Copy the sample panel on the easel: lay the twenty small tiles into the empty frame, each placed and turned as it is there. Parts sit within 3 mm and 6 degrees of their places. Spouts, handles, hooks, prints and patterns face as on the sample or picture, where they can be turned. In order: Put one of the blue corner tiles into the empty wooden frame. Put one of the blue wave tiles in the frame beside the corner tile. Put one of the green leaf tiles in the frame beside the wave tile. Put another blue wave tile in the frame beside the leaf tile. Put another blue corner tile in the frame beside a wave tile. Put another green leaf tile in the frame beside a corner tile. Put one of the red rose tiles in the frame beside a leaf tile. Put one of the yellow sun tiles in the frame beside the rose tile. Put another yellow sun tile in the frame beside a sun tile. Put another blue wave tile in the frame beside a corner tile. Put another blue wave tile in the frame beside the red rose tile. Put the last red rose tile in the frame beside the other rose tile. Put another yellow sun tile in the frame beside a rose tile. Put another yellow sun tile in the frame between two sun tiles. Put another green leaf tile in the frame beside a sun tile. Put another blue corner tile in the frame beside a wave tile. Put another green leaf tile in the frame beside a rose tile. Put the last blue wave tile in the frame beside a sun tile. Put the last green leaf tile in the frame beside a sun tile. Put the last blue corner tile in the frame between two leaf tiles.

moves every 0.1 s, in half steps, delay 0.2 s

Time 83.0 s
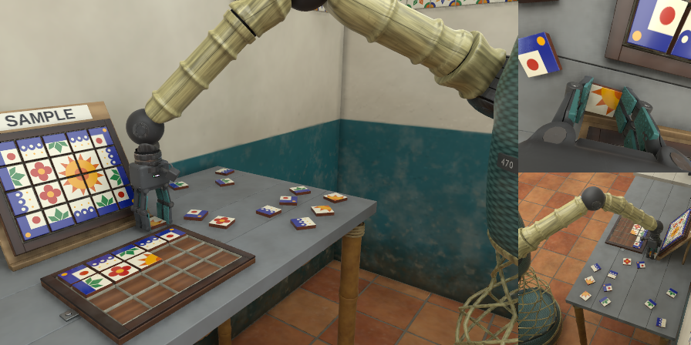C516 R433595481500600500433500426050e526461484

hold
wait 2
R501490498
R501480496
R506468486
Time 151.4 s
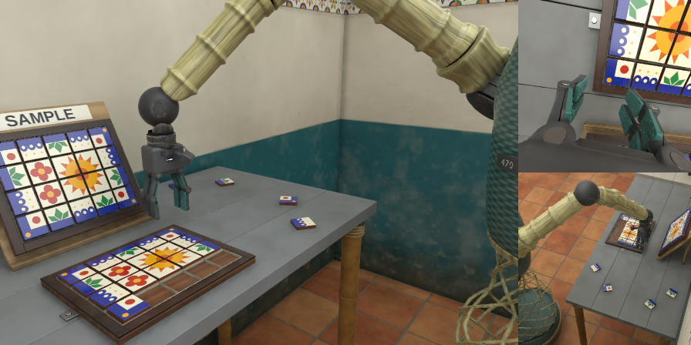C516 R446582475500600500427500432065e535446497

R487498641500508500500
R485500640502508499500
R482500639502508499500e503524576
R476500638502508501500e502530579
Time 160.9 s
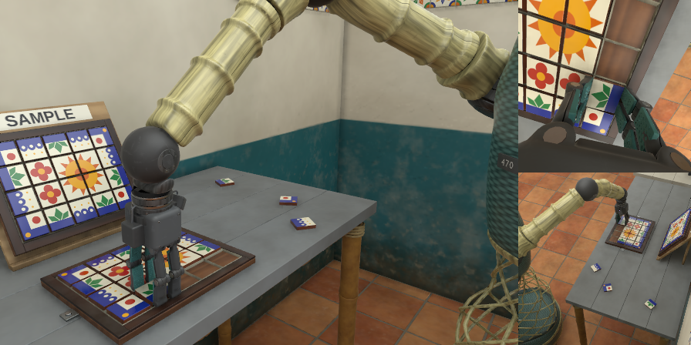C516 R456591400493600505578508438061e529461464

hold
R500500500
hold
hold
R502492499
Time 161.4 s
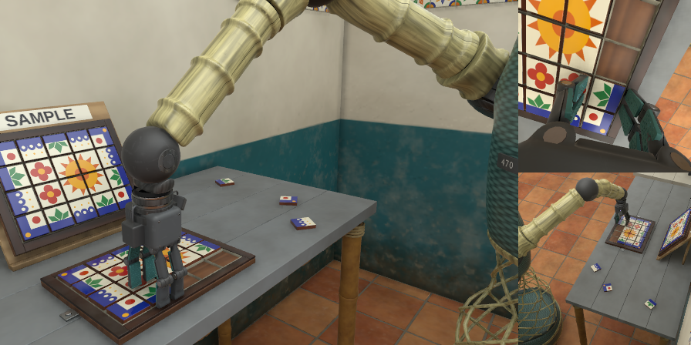C516 R456591400493600505578509438065e529461464

R502484501
R509474510500502500500
R521470523500506500500
R542468550499512498500
R563470573498516499500
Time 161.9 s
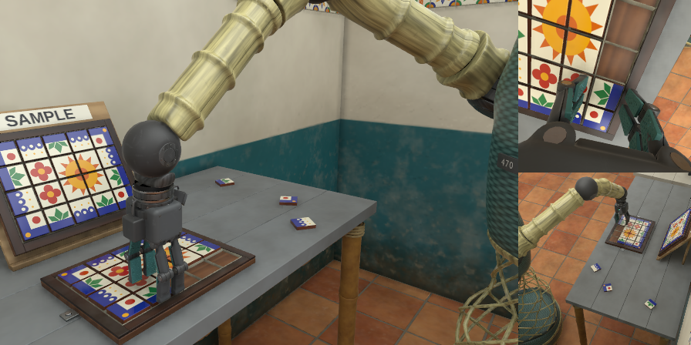C516 R458587402493600505577509437065e531456466

R579480592498520499500e537428564
R588490603497524497500
R591496607497524497500
R591498607497524497500
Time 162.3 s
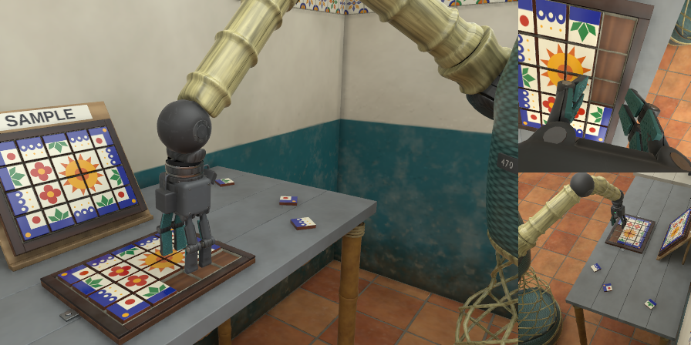C516 R472582418494600504568507427065e539441479

R593500606497526497500
R592500609499526496500
R592500609499524496500e546454557
R591500607498524494500e545460560
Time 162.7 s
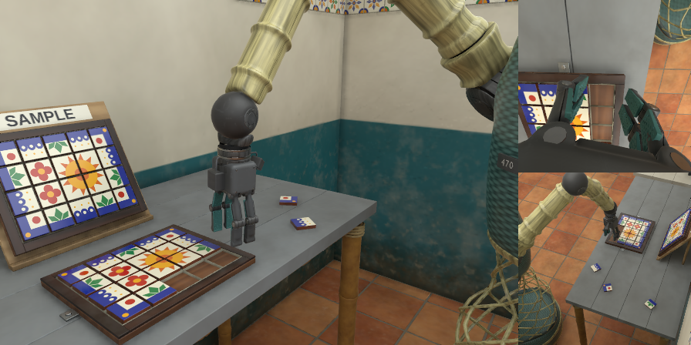C516 R492582441495600502554504416065e550427490

R592502609498524494500e546462551
R591506607499524496500e543466546
R584516596499522496500
R572524583499520496500
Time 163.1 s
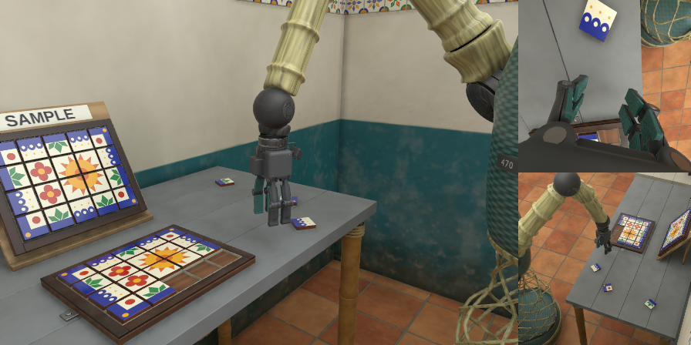C516 R512582465498600501538501407065e560419501

R548528559501514498500
R528528533501508498500
R514520513
R504510505
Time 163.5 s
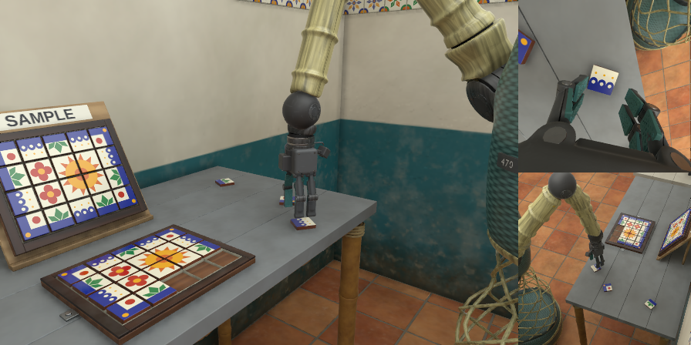C516 R525587480499600499526500403065e562418504

hold
hold
R499500498
hold
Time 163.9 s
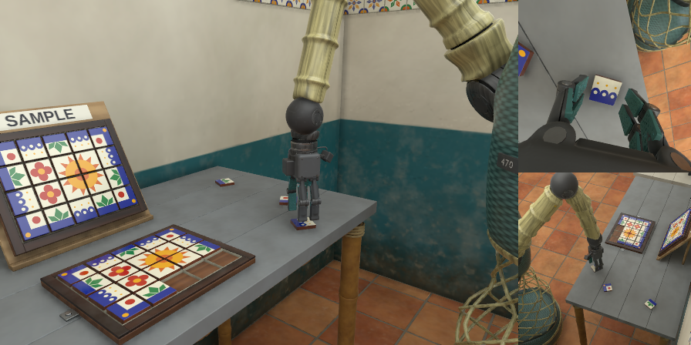C516 R526590481500600500525500403065e561419504

hold
hold
R499508498
R499516498
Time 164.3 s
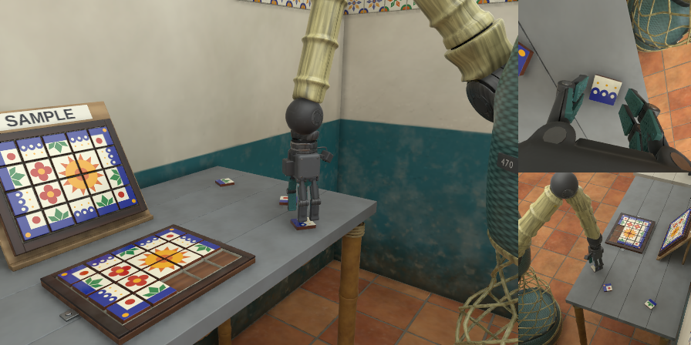C516 R526590481500600500525500403065e561419504

R500522500
R500522500500498500500
R502516499
R501510498
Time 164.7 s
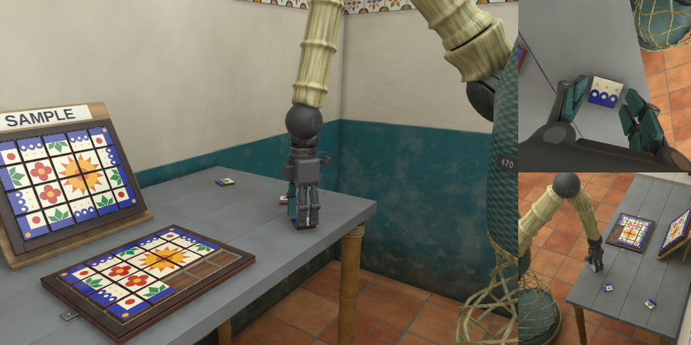C516 R526594481500600500526500403065e557422501

R502506499
R500502500
hold
R499500498500500500478
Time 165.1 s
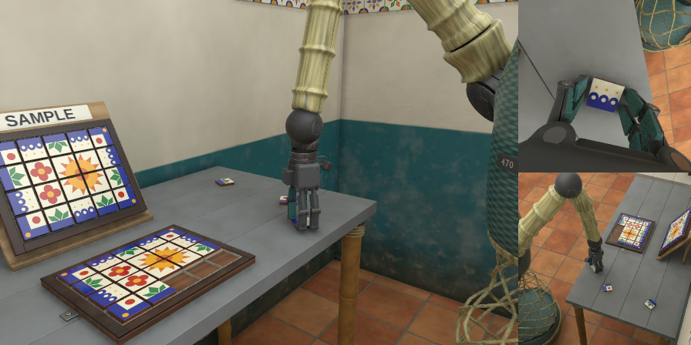C516 R526596481500600500526500403065e556423500

hold
hold
hold
hold
R500500500500500500492
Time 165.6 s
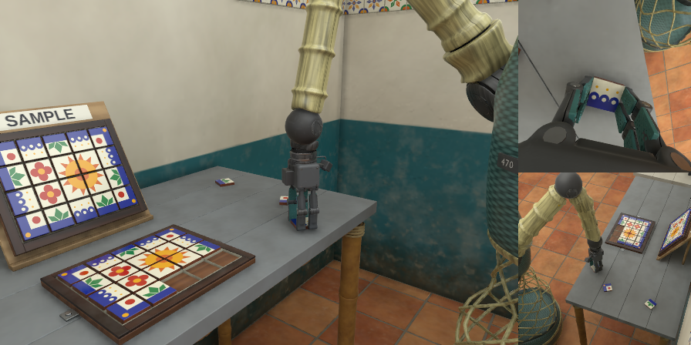C516 R526596481500600500526500403049e556423500

hold
hold
R502490499
R499478498
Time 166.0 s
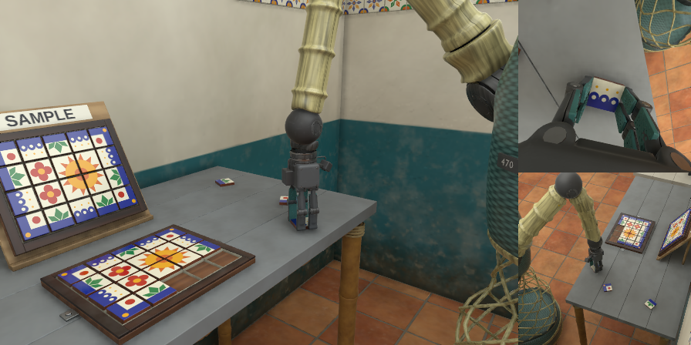C516 R526596481500600500526500403049e556423500

R493462492500492500500
R482454480501482502500
R463454459501462502500
R446460435498444501500e500510550
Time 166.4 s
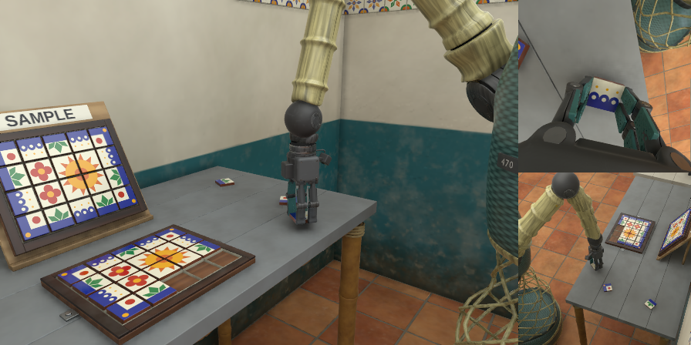C516 R524588479499600500532500405049e561419504

R431474420498430501500e473534552
R423488414497420503500e454550541
R419496409497418505500e443558527
R418500405497418505500
